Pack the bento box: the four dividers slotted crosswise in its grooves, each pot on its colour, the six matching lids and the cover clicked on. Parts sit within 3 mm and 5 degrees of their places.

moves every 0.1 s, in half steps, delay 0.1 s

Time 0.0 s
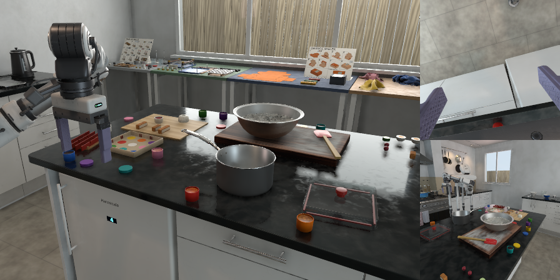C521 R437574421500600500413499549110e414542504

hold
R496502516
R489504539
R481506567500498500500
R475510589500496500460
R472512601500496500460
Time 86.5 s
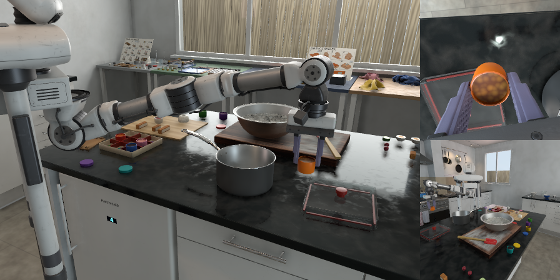C521 R564593455500600500405500532042e485558491

B496508507
B496509507
B496509508
B495509509
B495509509
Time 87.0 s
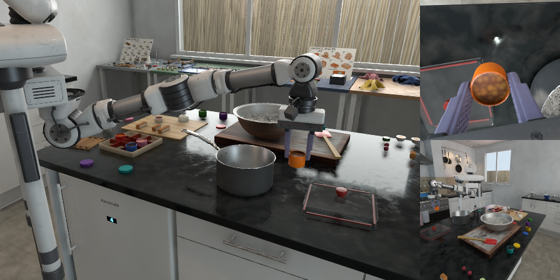C521 R560593464500600500404500529042e480558497

B495509509
B496509509
B495509509
B495509508
B496509508
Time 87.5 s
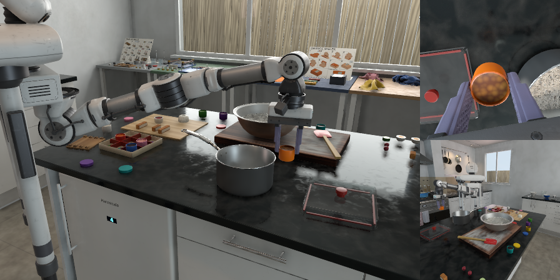C521 R555593474500600500403500526042e474558504

B496508507
B496507507
B497507506
B497506506
R501500502 B497505505
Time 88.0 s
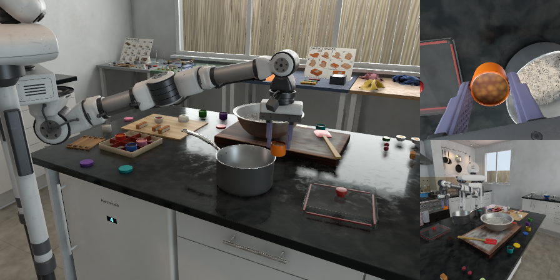C521 R551593481500600500403500524042e469558510

B498504504
B499503502
B499502501
hold
hold
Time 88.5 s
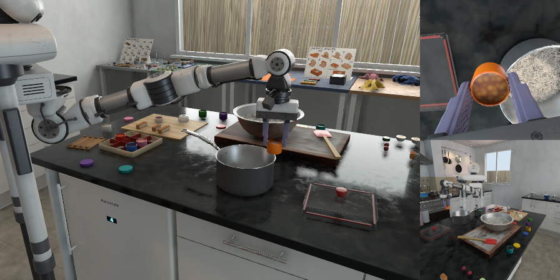C521 R549593485500600500403500523042e466558513

hold
hold
hold
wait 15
R481498518500498500500
R460498541
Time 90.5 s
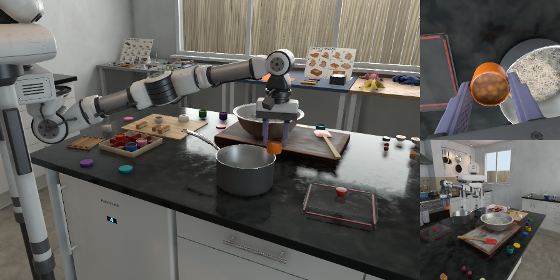C521 R548593485500600500403500522042e466558513

R440496564500496500500
R426496573498494501500
R417498578498492501500
R416498582500492500500
R416498582500492500500
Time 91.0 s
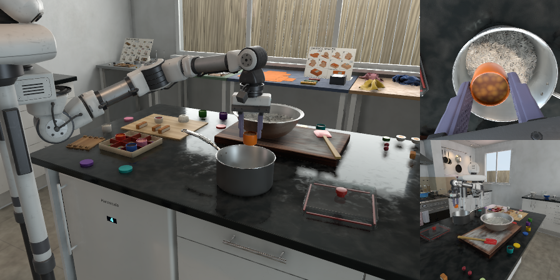C521 R531593503501600500402501517042e456553546

R418498581499492502500
R418500581499490502500
R418500581501490502500
R418500581501490502500
R418500581500490500500
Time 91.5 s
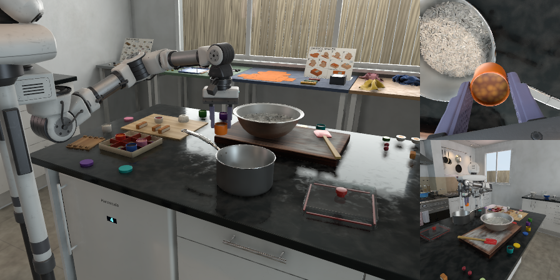C521 R509593525501600500400501509042e436551572

R418500581500490500500
R418500581501490502500
R418500581501490502500
R418500581501490502500
R418500581500490500500
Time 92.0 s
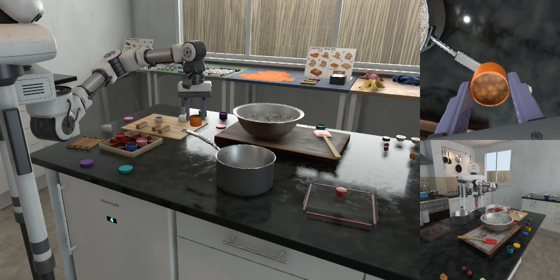C521 R487593546501600500400501500042e411552588

R420502581500492500500e397508527
R420506579501490502500
R420512579501490502500
R421522578500490500500
R423532578500490500500
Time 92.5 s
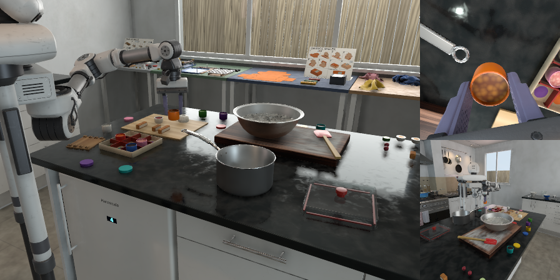C521 R465595568501600500400501491042e383555595

R425538575501492502500
R426542573501492502500e409514490
R428544572501492502500e406500481
R427542575500492500500e416510480
R427544575500492500500
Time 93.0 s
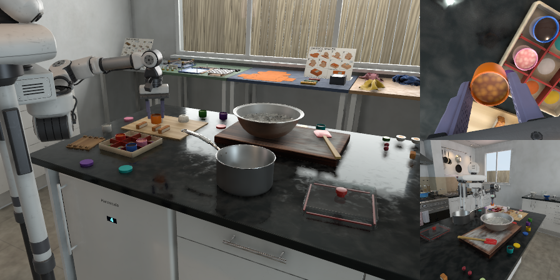C521 R445606588500600500401500483042e358561594

R426544573500492500500
R429542570500492500500
R436540564501492502500
R457540544
R478540523502498499500
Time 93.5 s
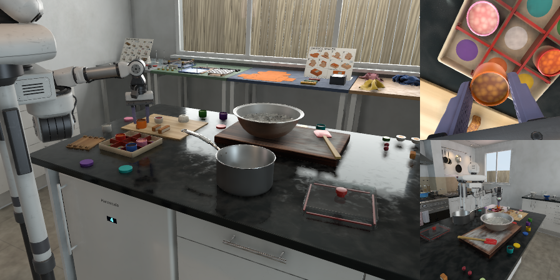C521 R427618607500600499403500476042e339570589

R491524511502498499500
R497508503
hold
hold
R501516498
R501534498500502500500
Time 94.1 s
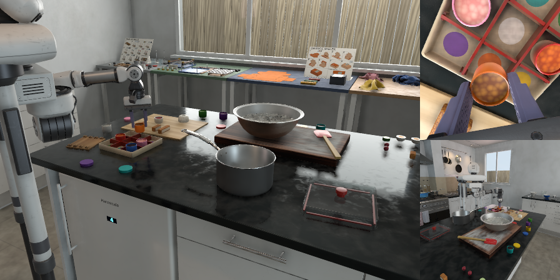C521 R425622609500600500403500475042e337573588

R501542498
R500540500
R500532500
R500522500500500500520
hold
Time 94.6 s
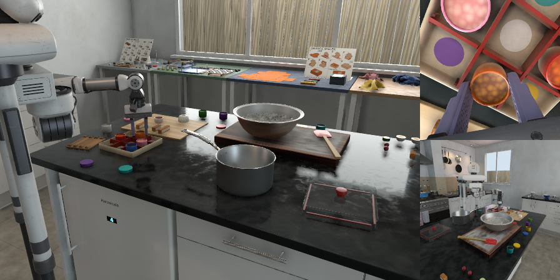C521 R425632609500600500403500476042e336577588

hold
hold
hold
hold
hold
hold
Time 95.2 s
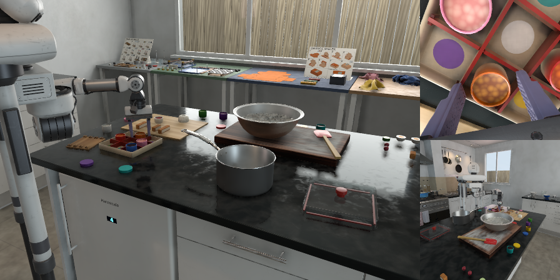C521 R425633608500600500403500476062e337578588

R498478501
R498452501
R500440500
R500446500
R500466500
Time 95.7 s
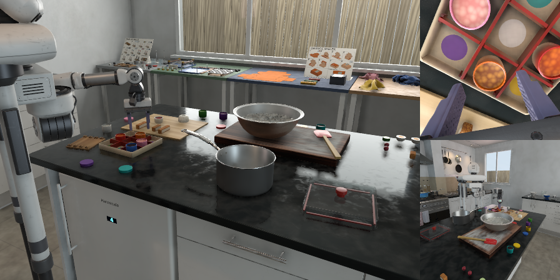C521 R425623609500600500403500476062e337574588

hold
hold
hold
B499501500
B495506500
B489513500
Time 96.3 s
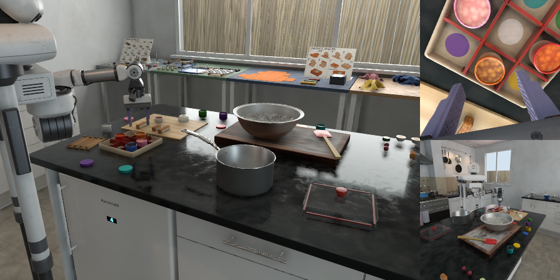C521 R425620608500600500403500476062e337572588

B482519500
B477525500
B473530500
B469534500
B466537500
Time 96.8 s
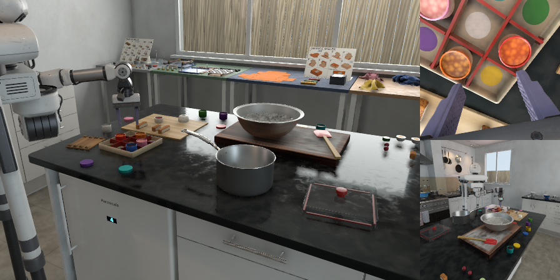C521 R410620611500600500403500476062e322571591

B464540500
B463541500
B463541500
B464540500
B466538500
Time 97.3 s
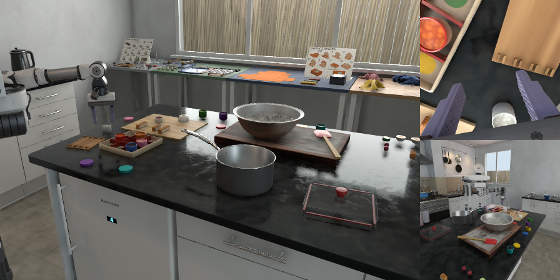C521 R379620617500600500403500476062e288572597

B469535500
B472531500
B477526500
B482520500
B487514500
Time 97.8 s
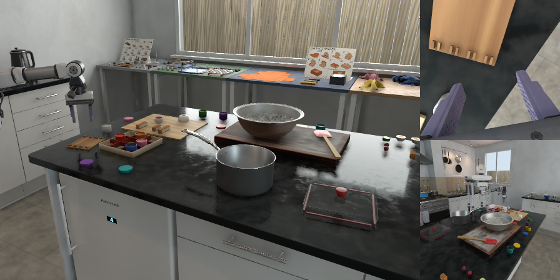C521 R358620621500600500403500476062e270572601

B493508500
hold
B500502498
B499505494
B498509490
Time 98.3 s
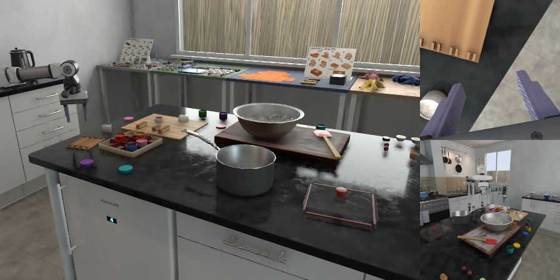C521 R353620622500600500403500476062e265572602

B497512487
B497515484
B497518480
B497521477
B496524474
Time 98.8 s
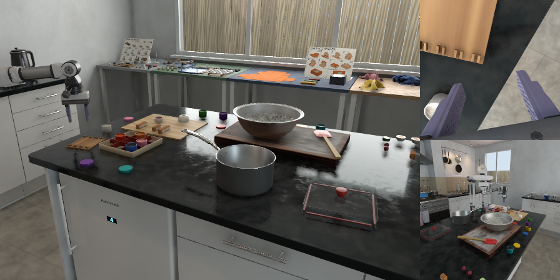C521 R355620622500600500402500481062e266572606

B496526472
B496528469
B496530466
B495533463
B495535461
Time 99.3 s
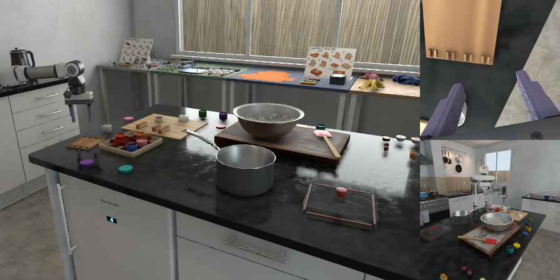C521 R359620621500600500400500492062e269571615

B495537459
B495539457
B494540455
B494542454
B494543453
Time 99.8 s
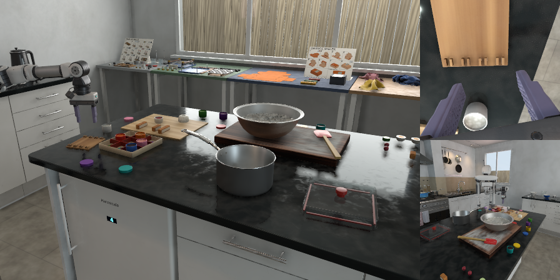C521 R365620619500600500400500508062e275571627

B494544451
B494544450
B494545450
B494546449
B494546449
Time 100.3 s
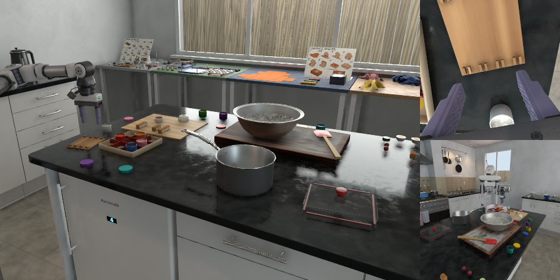C521 R371620615500600500404500526062e284571640

B494546449
B494546450
B494546450
B494545450
B495543451
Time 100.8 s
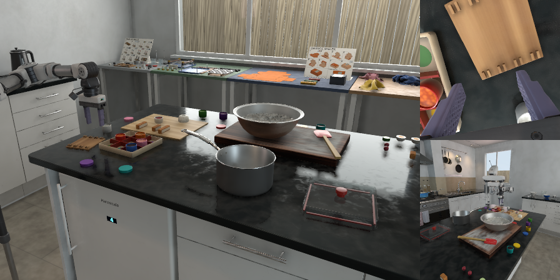C521 R377620610500600500410500544062e296571651

B495542453
B494541454
B494540456
B495539458
B495537459
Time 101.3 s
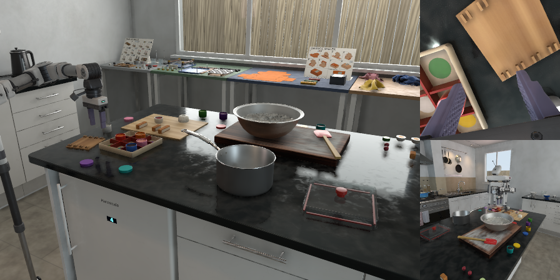C521 R381620605500600500420500560062e309571659

B495534461
B495532464
B495530467
B496528469
B496525472
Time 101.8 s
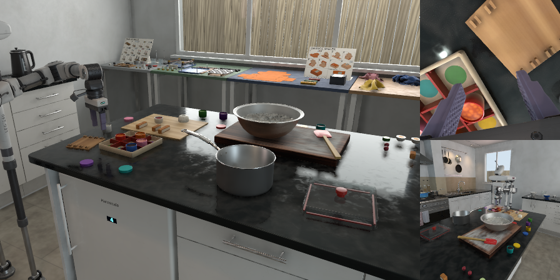C521 R384620600500600500429500570062e321571664

B497523475
B497520478
B497517481
B497514484
B498511488
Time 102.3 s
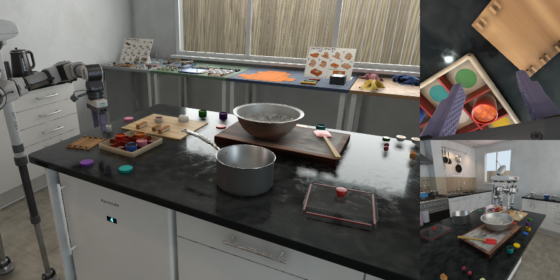C521 R386620597500600500436500577062e328572666

B499508491
B500505495
hold
B500501500
B500503500
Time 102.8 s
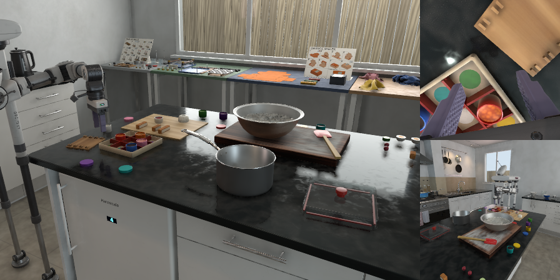C521 R386620596500600500438500578062e331572667

B500506500
B500508500
B500510500
B501513500
B501515500
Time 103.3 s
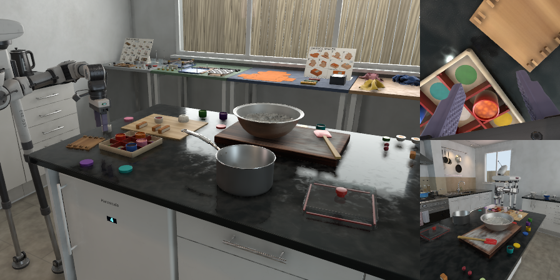C521 R388620598500600500438500578062e332572670

B501517500
B501520500
B501522500
B501524500
B502525500
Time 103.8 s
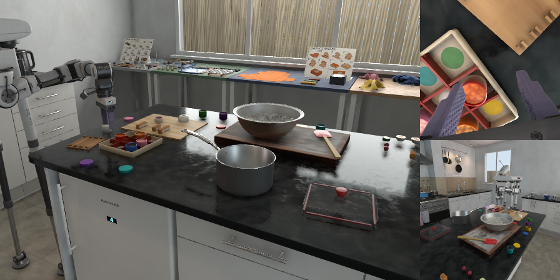C521 R393620608500600500438500578062e339572680

B502527500
B502529500
B501531500
B502533500
B502535501
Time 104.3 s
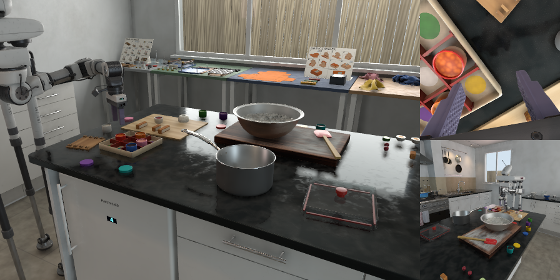C521 R401620620500600500438500578062e345572691

B502536501
B502537500
B502539500
B502540500
B502541500
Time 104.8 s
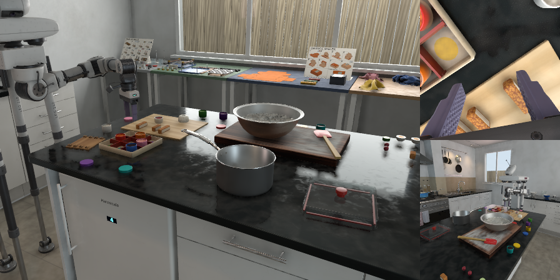C521 R411620637500600500438500578062e356572708

B503542500
B503543501
B502544501
B502545500
B503546500
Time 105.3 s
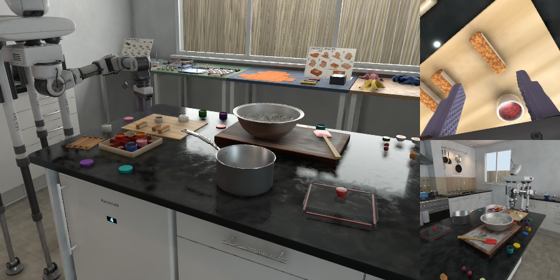C521 R423620657500600500438500578062e368572728

B503546500
B502546501
B502546501
B503546500
B503546500
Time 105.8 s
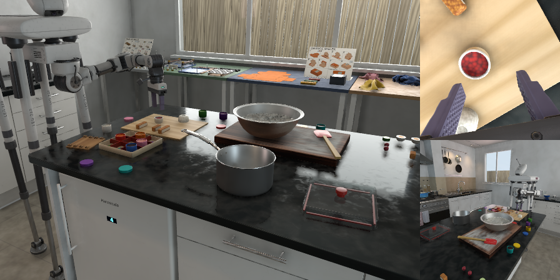C521 R436620678500600500437500578062e381572750

B503546500
B502546501
B502546501
B502546500
B503545500
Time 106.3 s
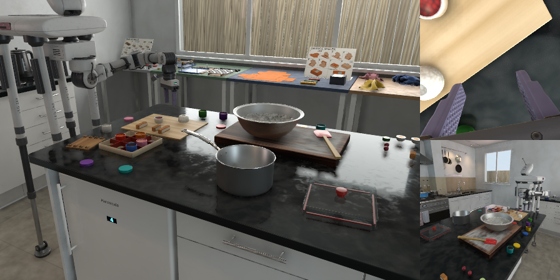C521 R449620700500600500437500578062e393572771

B503544500
B503543500
B502542500
B502541501
B502540501
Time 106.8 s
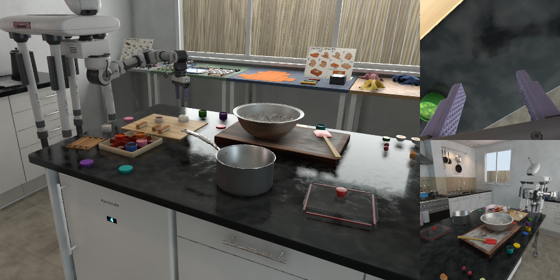C521 R462620720500600500437500578062e406572791

B502538500
B502537500
B502536500
B502535500
B502533500
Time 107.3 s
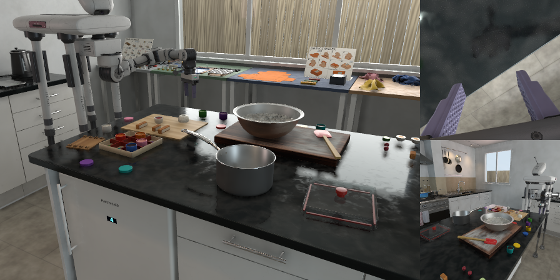C521 R472620738500600500437500578062e416572809

B502531501
B502529501
B502527500
B501525500
B501523500
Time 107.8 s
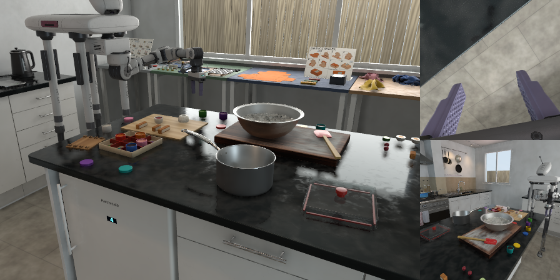C521 R481620753500600500437500578062e425572824

B501521500
B501519500
B501517500
B501515500
B501512500
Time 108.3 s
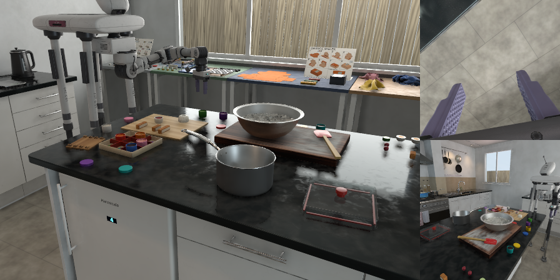C521 R487620762500600500437500578062e431572833

B500510500
B500508500
B500506500
hold
hold
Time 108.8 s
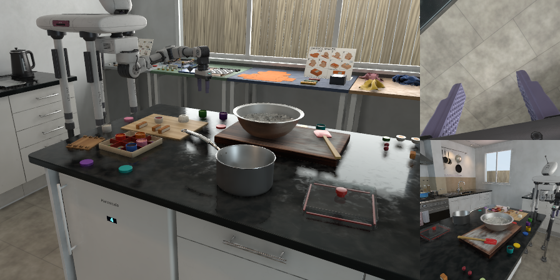C521 R489620767500600500437500578062e433572838

hold
R499494475500494500500
R501490449500488500500
R502486424500480500500
R500486406500472500500
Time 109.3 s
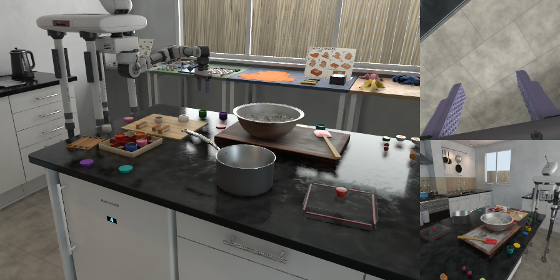C521 R489619762500600500434500575062e437570835

R500488398500468500500
R499492396498466501500
R499496396498466501500
R500498398498464501500
R499502396498464501500
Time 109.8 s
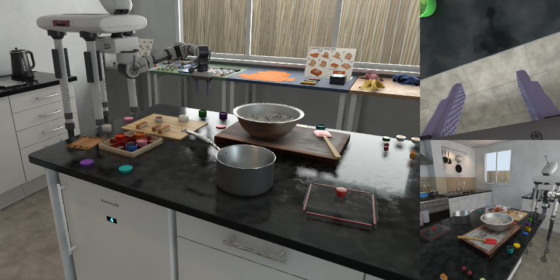C521 R489617732500600500413500550062e455563813

R501506395500466500500
R500512398500468500500
R500514404498472501500
R501512420498478501500
R501510441499484498500
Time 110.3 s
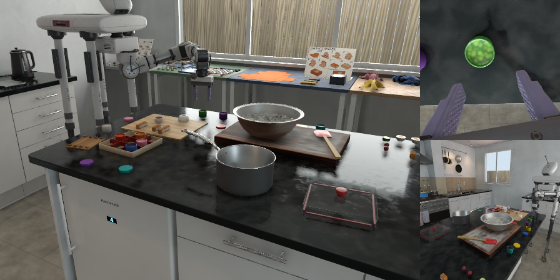C521 R489619707499600500403499524062e463562794

R499508469
hold
hold
hold
hold
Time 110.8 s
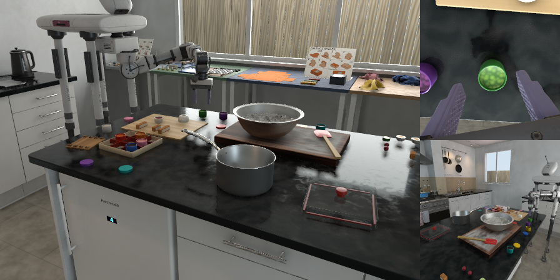C521 R489620699500600500401500517062e465562787

hold
R503516510
R504536520
R504548520
R502548512
R501542504
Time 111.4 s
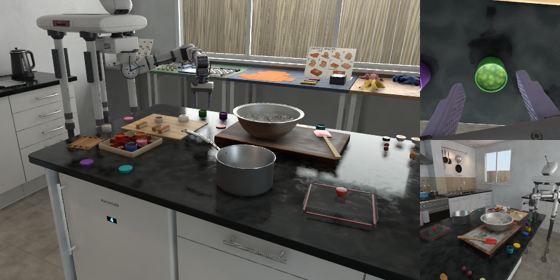C521 R490627702500600500401500517062e465565790

R501534502
R500520500
hold
hold
R500498500500500500476
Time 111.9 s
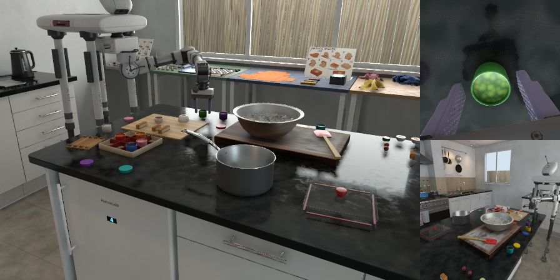C521 R490634703500600500402500517062e466568790

hold
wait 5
R500500500500500500495
hold
hold
R500480500500498500500
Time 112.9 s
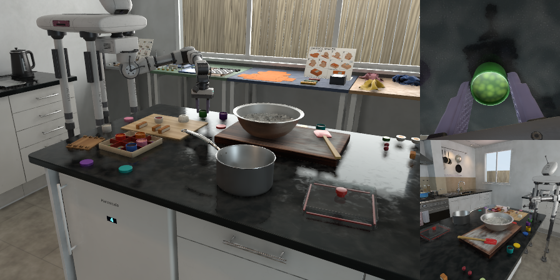C521 R490634703500600500402500517042e466568790

R498456501
R494438494500496500500
R483434480501496502500
R464446457501494502500
R446460433500494500500
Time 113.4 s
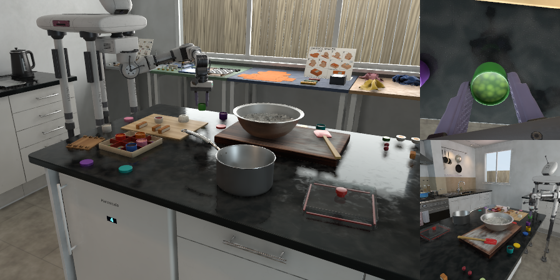C521 R488622701500600500401500515042e465563789

R434470420500492500500
R431478417500492500500
R430486415500492500500
R430490415500492500500
R428492413500492500500
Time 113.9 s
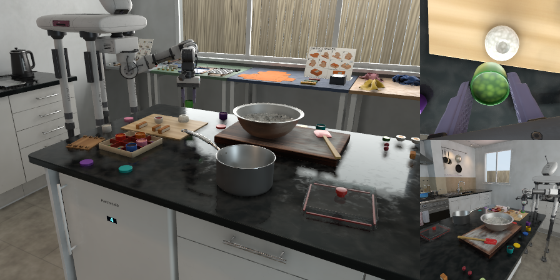C521 R471614681500600501400500508042e466556771

R428492413498492501500
R430492415498490501500
R430494415500490500500
R428494413500490500500
R428496413498490501500
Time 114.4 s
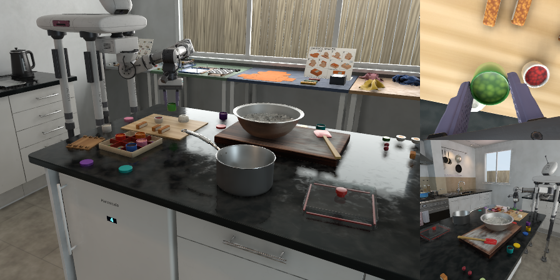C521 R452612657500600501400500499042e464554747

R430498415498492501500
R430500415500492500500
R428502415500490500500
R428506415500490500500
R428508415500492500500
